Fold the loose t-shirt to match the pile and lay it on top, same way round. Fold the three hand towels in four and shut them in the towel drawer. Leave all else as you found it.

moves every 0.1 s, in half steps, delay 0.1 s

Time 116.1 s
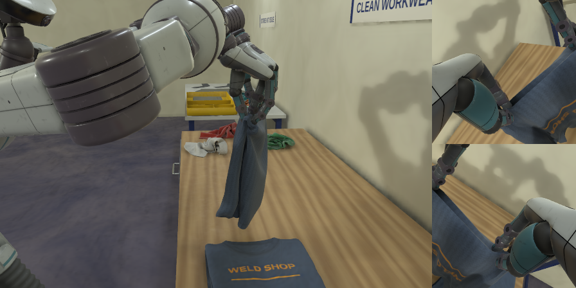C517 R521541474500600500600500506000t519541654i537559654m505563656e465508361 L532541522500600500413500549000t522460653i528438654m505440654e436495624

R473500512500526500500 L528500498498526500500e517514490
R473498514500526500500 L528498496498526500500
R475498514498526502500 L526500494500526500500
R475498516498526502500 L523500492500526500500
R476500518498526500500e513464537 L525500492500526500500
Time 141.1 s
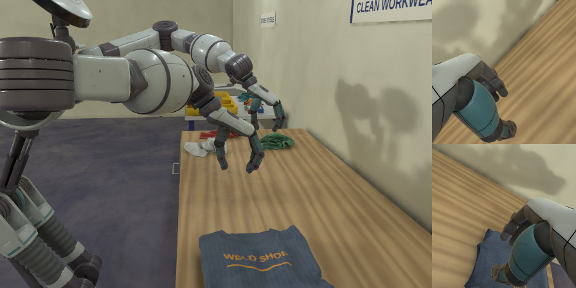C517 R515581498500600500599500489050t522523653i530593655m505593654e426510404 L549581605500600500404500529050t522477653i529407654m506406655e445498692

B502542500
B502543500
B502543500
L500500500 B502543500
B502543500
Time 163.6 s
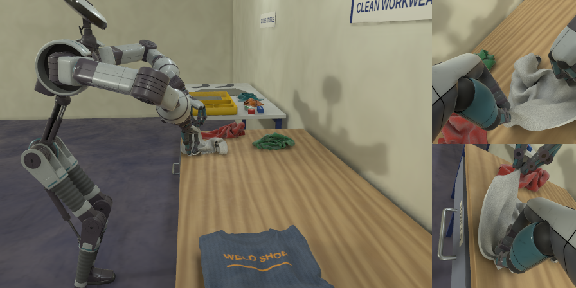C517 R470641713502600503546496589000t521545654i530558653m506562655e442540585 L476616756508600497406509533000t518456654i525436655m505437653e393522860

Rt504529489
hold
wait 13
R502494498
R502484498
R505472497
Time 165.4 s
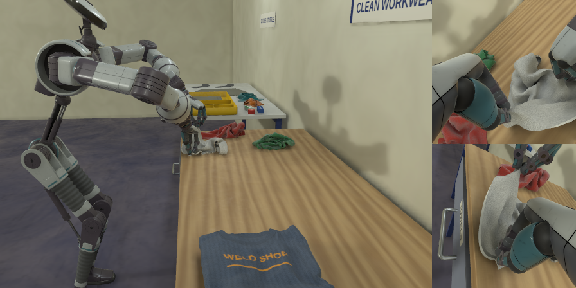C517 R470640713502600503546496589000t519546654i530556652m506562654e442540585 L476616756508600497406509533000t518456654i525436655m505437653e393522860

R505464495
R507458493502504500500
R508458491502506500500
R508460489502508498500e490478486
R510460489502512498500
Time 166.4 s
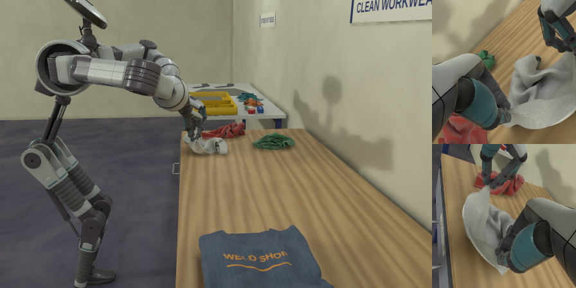C517 R474620708504600506557492582000t519546654i530556652m506563654e437531577 L476616756508600497406509533000t518456654i525436655m505437653e393522860

R505476493
R503488496500504500500
R502496498500502500500
hold
hold
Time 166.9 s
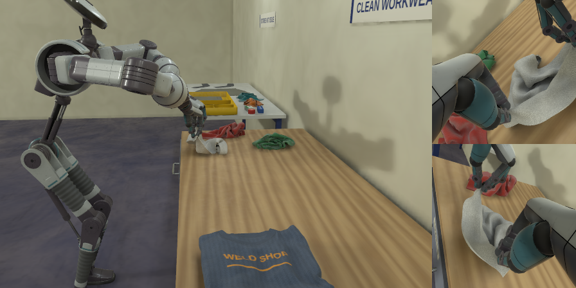C517 R475616707505600507561491579000t519546654i530556652m506563654e435530575 L476616756508600497406509533000t518456654i525436655m505437653e393522860

hold
hold
hold
hold
hold
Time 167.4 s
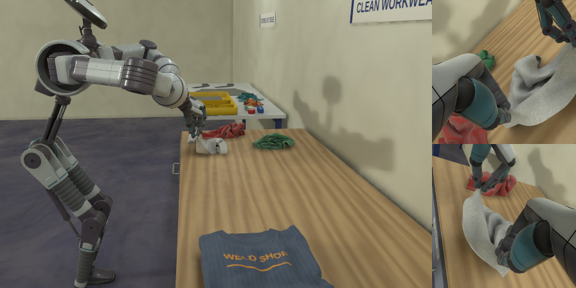C517 R475616707505600507561491579000t519546654i530556652m506563654e435530575 L476616756508600497406509533000t518456654i525436655m505437653e393522860

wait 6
R500498500 L500498500
R502490498 L502490498
R507480495500502498500e497482495 L504480499500502498500
R509470493500504498500 L507470497
R512464492498504498500 L509464495500502498500
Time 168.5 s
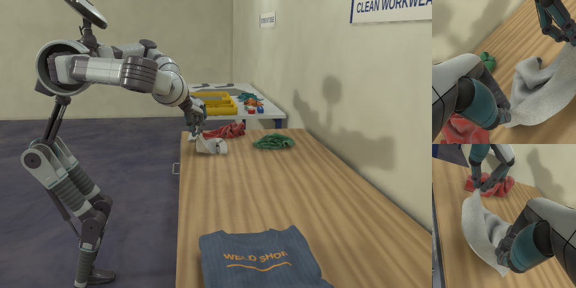C517 R476613707506600507561491578000t519546653i530556652m506563654e435528574 L476613756509600498406509534000t518456654i525436655m505437653e393521860

R513456492499504496500 L511456494500502498500e500472498
R516450490499504496500 L513448494501502496500
R516444489499506496500 L515440494501504496500
R520436487499506496500e489460492 L515436492503504496500
R520434487499508496500e488458490 L517432493503504496500
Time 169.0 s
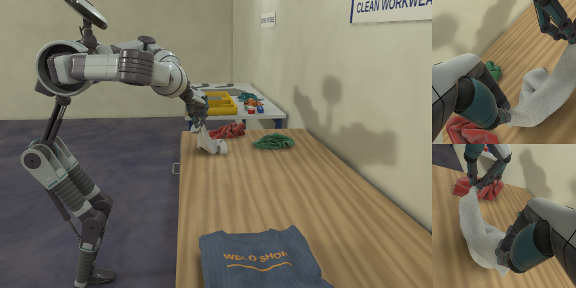C517 R480601704510599506564489576000t519546653i530556652m506563654e433522572 L480600754512599498408512536000t518456654i525436655m505437653e392515860

R523432486499508496500e487460492 L517430493501504496500
R521434485499506496500e487466492 L517432493501504496500
R521434485499506494500e487464494 L516432490501504496500
R519432485497508493500 L514430488503504494500
R515430482497508493500 L512428488503504494500
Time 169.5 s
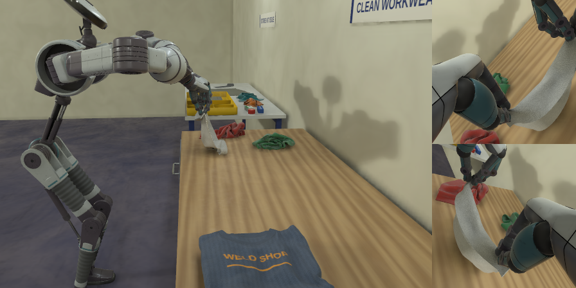C517 R486583700515599504568487572000t519546653i530556652m506563654e430512570 L484583752515599499409515540000t518456654i525436655m505437653e392507859

R513432482499504496500 L511432486501502494500e499470494
R511432482501502494500 L509432485e499468492
R510430479501500494500 L507430483501500494500e500464490
R508432477499500494500 L507430483501500494500e500466490
R506432477499500494500 L505430481501500494500e499468492
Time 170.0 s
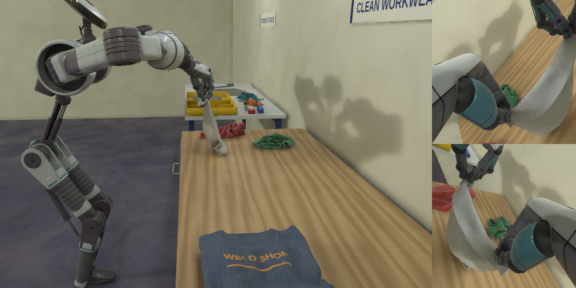C517 R489565695520598504570483570000t519547653i530556652m506563654e424505566 L486565748521598500411519541000t518456654i525436655m505437653e392499857

R506430479499500494500 L505432481499500494500e502472488
R504432478501500494500 L505432481499500494500e502472488
R504434476501500494500 L505432481501500494500e502470488
R504432474499500494500 L502432478501500494500e502468486
R503432472499500494500 L500432474501500494500e502466486
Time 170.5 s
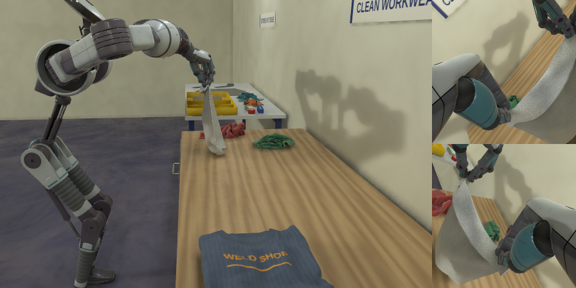C517 R490547689525597504568479570000t519547653i530556652m506563654e417499562 L488547744526597500412523541000t518456654i525436655m505437653e392491854

R501432472 L499434471501500494500e509476485
R497436469501500496500 L497436469501500496500e516490487
R498438465 L497438467
R496438463 L496438465
R494440461 L494440463
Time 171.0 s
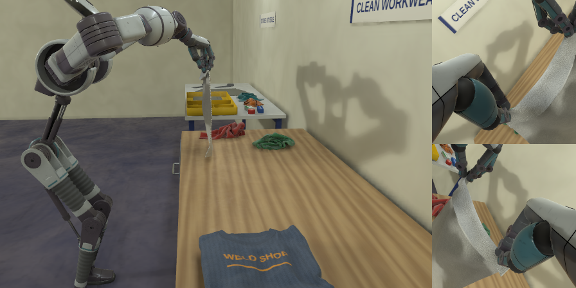C517 R490530681529596504568477570000t519547653i530556652m506563654e409495557 L487530736529596500413526541000t518456654i525436655m505436654e395485850

R492442460 L492442460e524488478
R492446464e472490485 L492448462e526494480
R493454468e474490487 L493456468e520486479
R494458473 L494458473e510474479
R494466475 L494466477e507478483
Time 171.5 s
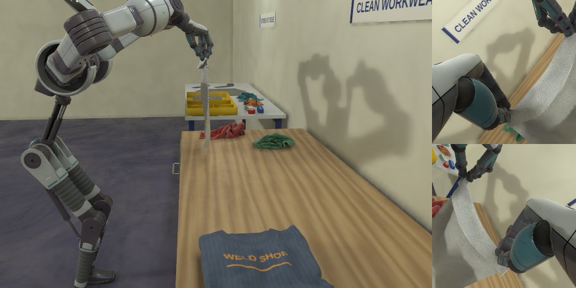C517 R488516672529596504568477570000t519547653i530556652m506563654e402494552 L485516727529596500413526541000t518456654i525436655m505436654e400480844

R495470479 L495470479e507482485
R496476485 L497478483e504484488
L497490491
R500496498
hold
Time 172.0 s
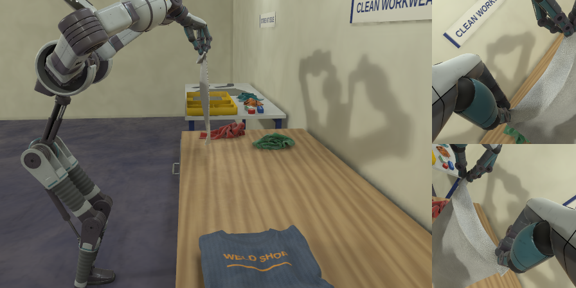C517 R487511668529596504568477570000t519547653i530556652m506563654e399493551 L484511722529596500413526541000t518456654i525436655m505436654e401475840

hold
hold
R500500500
hold
hold
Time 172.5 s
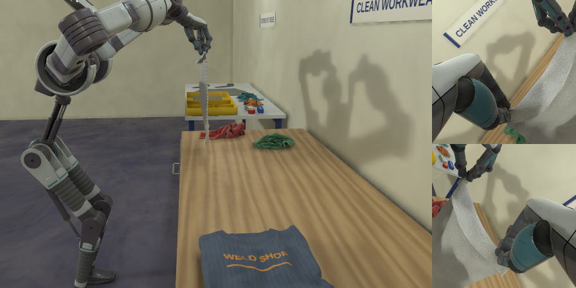C517 R487511668529596504568477570000t519547653i530556652m506563654e399493551 L484511723529596500413526541000t518456654i525436655m505436654e401476840

hold
hold
hold
hold
hold
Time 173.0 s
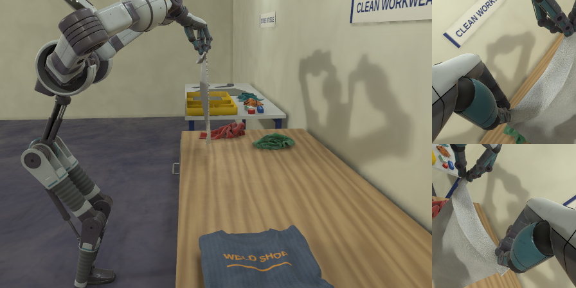C517 R487511668529596504568477570000t519547653i530556652m506563654e399493551 L484511723529596500413526541000t518456654i525436655m505436654e401476840

hold
hold
hold
hold
hold
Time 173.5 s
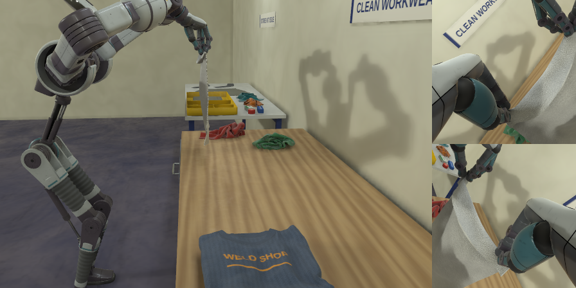C517 R487511668529596504568477570000t519547653i530556652m506563654e399493551 L484511723529596500413526541000t518456654i525436655m505436654e401476840

hold
hold
hold
hold
hold
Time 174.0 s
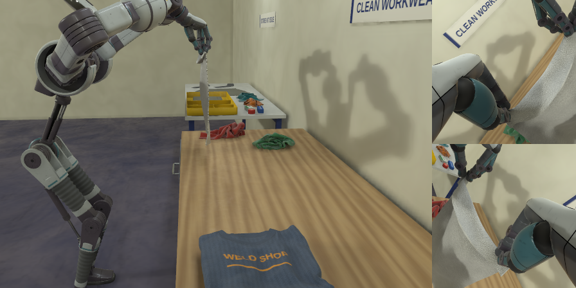C517 R487511668529596504568477570000t519547653i530556652m506563654e399493551 L484511723529596500413526541000t518456654i525436655m505436654e401476840

hold
hold
hold
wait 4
R496504499 L496504497
R490508496 L490508496
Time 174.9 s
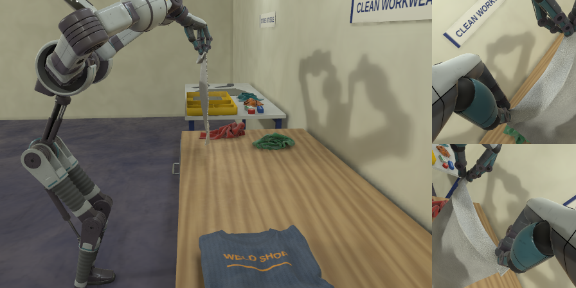C517 R487511668529596504568477570000t519547653i530556652m506563654e399493551 L484511723529596500413526541000t518456654i525436655m505436654e401476840

R487514494500500502500 L487512496
R483514493 L485514495500500502500
R481518493500500502500 L481518495
R479520492500500502500 L479520494500500502500
R475524492 L477522494500500502500
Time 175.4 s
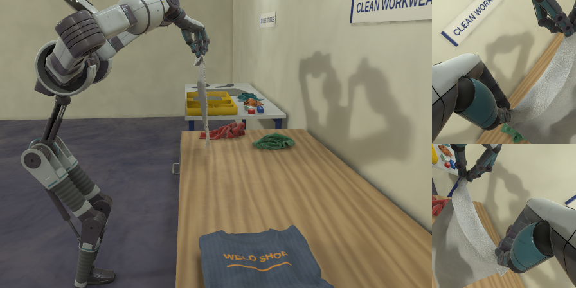C517 R483514666528596504568478570000t519547653i530556652m506563654e397495549 L481514722528596500413526541000t518456654i525436655m505436654e401476841

R473524489500500502500 L473526493
R471526489499500504500 L469530491500500502500e498500502
R469528489 L467530490499500504500e498500502
R466532486501500504500 L467530490
R468536486501500504500 L467536490501500504500
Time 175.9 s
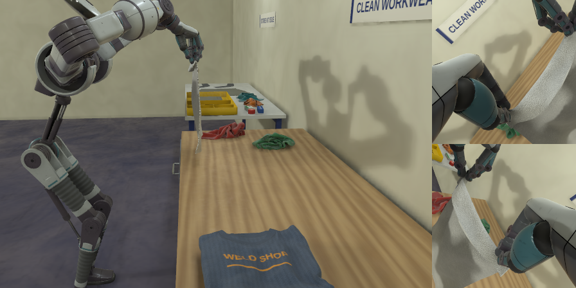C517 R476521664526597503568479570000t519547653i530556652m506563654e392500545 L474521720526596499412524541000t518456654i525436655m505436654e401477842

R473540489499500504500 L475540492
R483544491e482516489 L485546493499500504500e508508499
R499546494500500502500e489514492 L501546496
R512544498e500512498 L514544498
R526544500e510510502 L528544501
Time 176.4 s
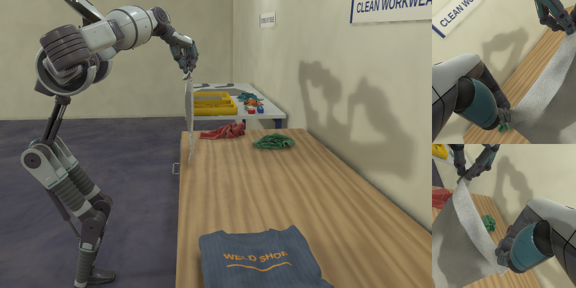C517 R471531661524597504569481570000t519547653i530556652m506563654e387505542 L468532718524597499412522541000t518456654i525436655m505437653e403480842

R534540502 L536538502
R538536502 L538536502
R540528503 L540530503
R542528501 L542530503
R542530501 L542528503e517516493
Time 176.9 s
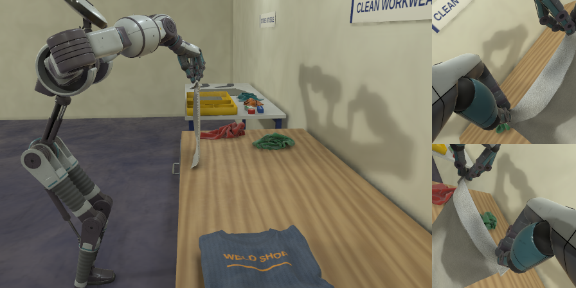C517 R479541662523597504569481570000t519547653i530556652m506563654e391507543 L477541718523597499411521541000t518456654i525436655m505437653e408485841

R542530503 L542528503e515512492
R542530503500500500500 L542530503e515514494
R540530503 L540532503500500500500e517518495
R540530501500500500500 L540530503e518516491
R540530501500500500500 L542530503500500500500
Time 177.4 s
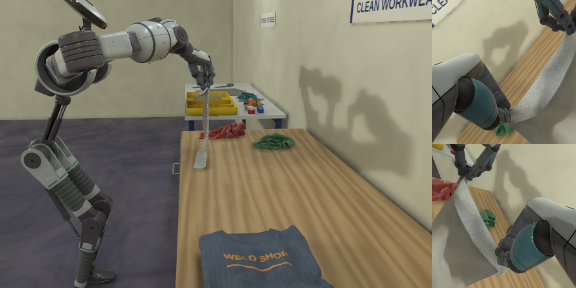C517 R490549662522597503569482570000t519547653i530556652m506563654e398508546 L488549719523597499411521541000t518456654i525436655m505437653e412489838

R540532501500500502500 L540532503500500502500
R540532503 L540532503
R542532503e526500516 L540530503
R540530503500500500500e522498514 L540532501500500500500
R540530503 L540530503
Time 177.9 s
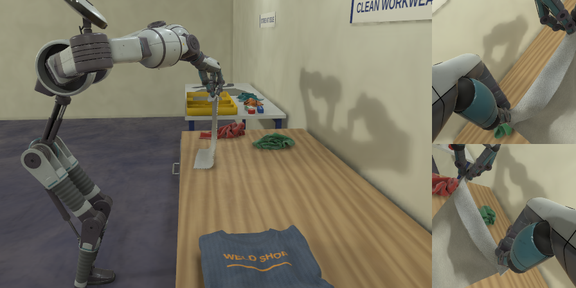C517 R501557662521598503569483570000t519547653i530556652m506563654e404509550 L498557719522598500411520541000t518456654i525436655m505437653e417494836

R540532501500502502500 L540532503500500502500e516514490
R540532501 L540532503e516512488
R540530503500500500500 L540532503e516512489
R538534502 L538534502500500502500
R538534502500500502500 L538534502
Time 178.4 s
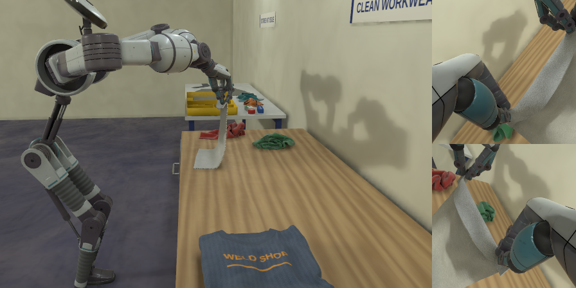C517 R511565663520598503570484570000t519547653i530556652m506563654e411509554 L509565720520598500411519541000t518456654i525436655m505437653e422498832

R538536500 L538534500500500502500
R540534503502500502500 L538534502
R538534500502500502500 L538534502500500502500
R538532502500500502500 L538534502e517514485
R538534502500500502500e529510523 L538532502500500502500
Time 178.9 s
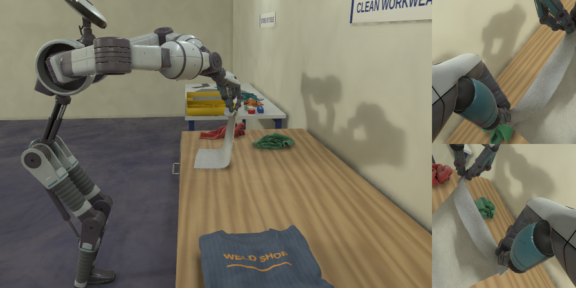C517 R522574663517598504570485570000t519547653i530556652m506563654e418512559 L519574720518598500410516541000t518456654i525436655m505437653e427503829

R536534502500500502500 L536532502500500502500
R536526502500500502500 L536528502498500502500
R532528501 L532528501
R528528501 L528528503500500502500
R526526500500500502500 L526524502
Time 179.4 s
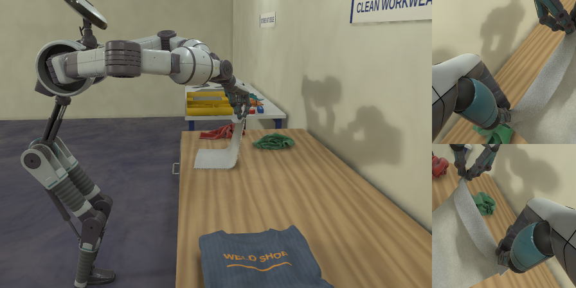C517 R531582664514599503570487570000t519547653i530556652m506563654e425515565 L528583720515599499410514541000t518456654i525436655m505437653e431508824

R524520500 L524522500e511504486
R520520501 L520518499500500500500e511504486
R518516501 L518514501
R514516500 L514516502500500502500
R514510500500500500500 L514510502
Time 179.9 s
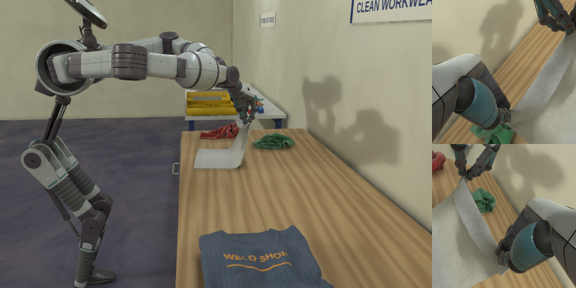C517 R537588664513599503570488570000t519547653i530556652m506563654e429518568 L534588721514599499410513542000t518456654i525436655m505437653e434510821

L508506501
R502502500
hold
hold
hold
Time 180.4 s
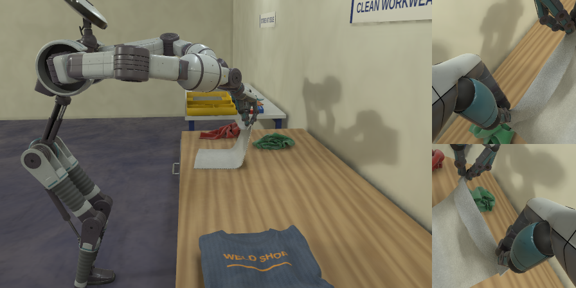C517 R539590664513599503570489570000t519547653i530556652m506563654e430519569 L536590721514599499410513542000t518456654i525436655m505437653e435511820

hold
hold
hold
hold
hold
hold
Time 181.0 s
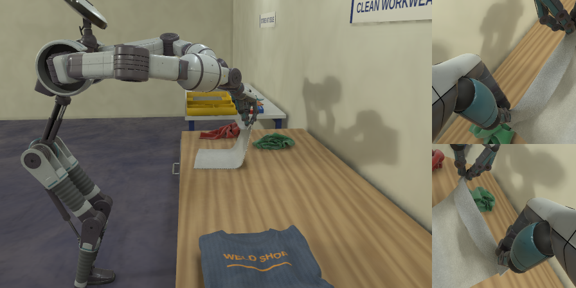C517 R538590664513599503570488570000t519547653i530556652m506563654e430519569 L536590721514599499410513542000t518456654i525436655m505437653e435511820

hold
hold
R494502501500502500500 L496502501
R488506502 L489506502
R479508503500502500500 L483510503500502500500
R475510502e489492490 L479512503500504500500
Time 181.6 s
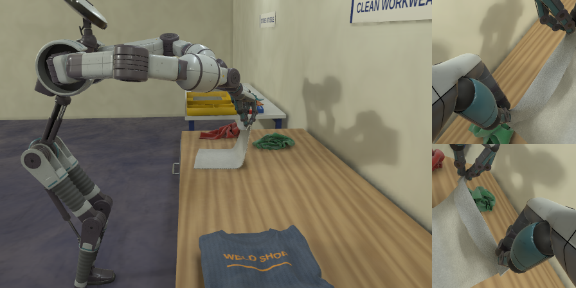C517 R537590664513599503571488570000t519547653i530556652m506563654e430519569 L535590721514599499410513542000t518456654i525436655m505437653e435511820

R471510503500502500500 L477514504500504500500
R469512505500504500500 L473516506500504500500
R463516504 L468520507500504500500
R461516504500504500500 L468520507500504500500
R459516505 L467522505500504502500e489502514
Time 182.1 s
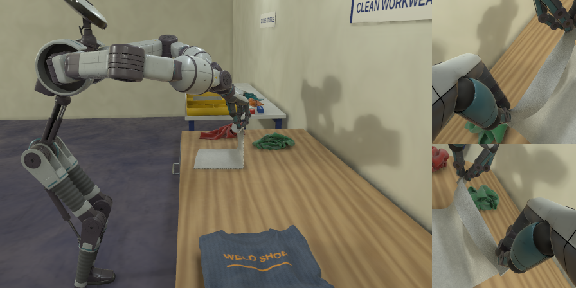C517 R529594665513599503573488568000t519547653i530556652m506563654e427518566 L528595722514599498412513545000t519456654i525436655m505437653e432514825

R457518505500504502500 L465524504500504502500
R459520503500504502500 L469524505500504502500
R459524505 L469528503
R461524506500502500500e488506488 L469528503500502502500
R463526502500502502500 L469528501
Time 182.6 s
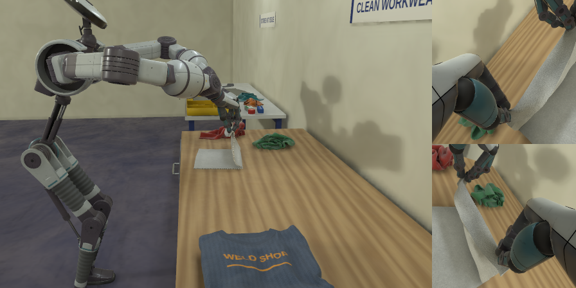C517 R518599667513599502575489565000t519547653i530556652m506563654e423520562 L519601723513599498413512547000t519456654i525436655m505437653e429516829

R465528502 L471528501
R465530502502502502500 L471528501500502502500
R467532501502502502500 L471532501e495510507
R467532501 L471530501e495510507
R467532501500500502500 L471528501502500502500
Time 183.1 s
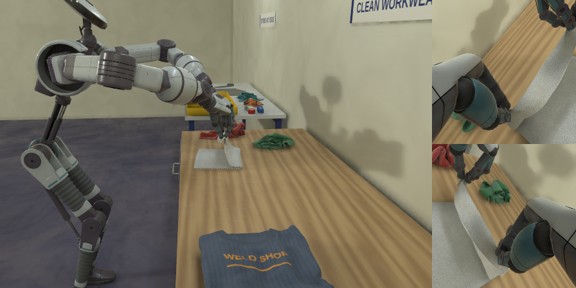C517 R509606667512599502576489564000t519547653i530556652m506563654e420523559 L512609724512599498413512549000t519456654i525436655m505437653e427521832

R467532501499500504500 L469532503501500504500
R469532501 L471530501
R469534503 L473534502500502502500
R471536501500502502500e495512495 L476532500500502502500
R471536501499502504500 L474532500499500504500
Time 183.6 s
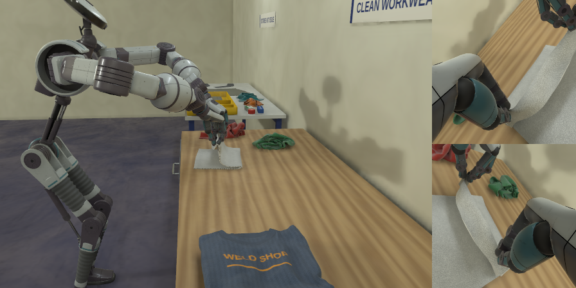C517 R501615667510599502576491564000t519547653i530556652m506563654e418528557 L504617724510599498413510549000t519456654i525436655m505437653e426525834

R471536501501500504500 L476532500501500504500
R473536502501500504500 L475534502501500504500
R476536500499500504500 L476536500499500504500
R476536500499500504500 L478534500499500504500e498514502
R475536502501500504500 L480532501499500504500
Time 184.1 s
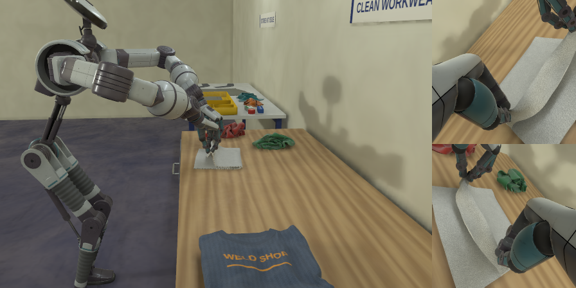C517 R494625668506600502577494563000t519547653i530556652m506563654e417532556 L498625724507600498413507549000t519456654i525436655m505437653e425531836

R479530503501500504500 L482528501501500504500
R482528501 L484526501
R486522500500500502500 L488518500500500502500
R488518500500500502500 L488516500
R490514500 L490514500500500502500
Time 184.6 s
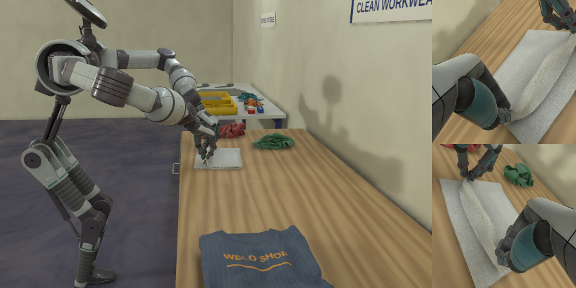C517 R489632668504600503577496563000t519547653i530556652m506563654e416536556 L494632725504600498413504549000t519456654i525436655m505437653e425534836

R494508501500500502500
hold
hold
hold
R496506501 L494506501
R490512500 L488514500
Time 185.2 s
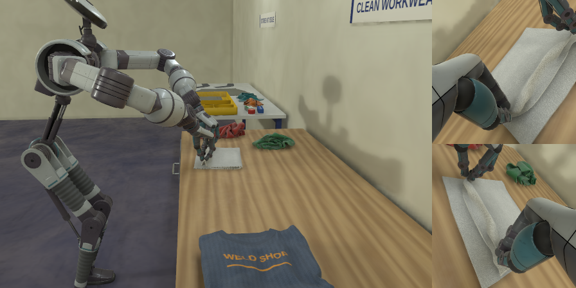C517 R488633668503600502577496563000t519547653i530556652m506563654e416537556 L493633725503600498413504549000t519456654i525436655m505437653e424535836

R488518500 L486518502
R488516500 L486516502
Re500500500 Le500502500
R498504500 L496504499
hold
